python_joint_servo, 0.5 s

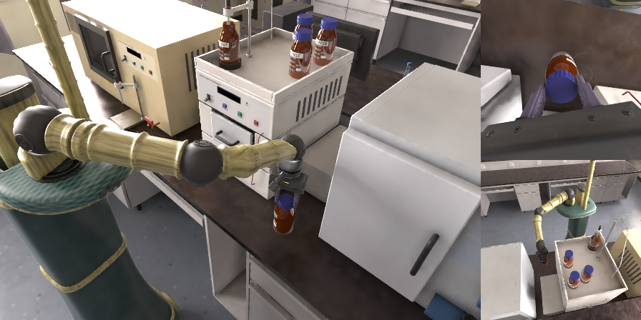R joints -17 92 69 65 97 -69 160, 502 438 142, 1 1 -100, -98 -21 -1, 51. Torso joints 937. Camera 819 -251 951, -45 62 -65, 81 58 -1
arm.servo_j([-0.303, 1.610, 1.200, 1.137, 1.685, -1.204, 2.788])
arm.gripper.move(0.051)
torso.move(0.937)

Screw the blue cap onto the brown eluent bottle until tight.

arm.servo_j([-0.308, 1.613, 1.201, 1.127, 1.692, -1.211, 2.780])
arm.gripper.move(0.094)
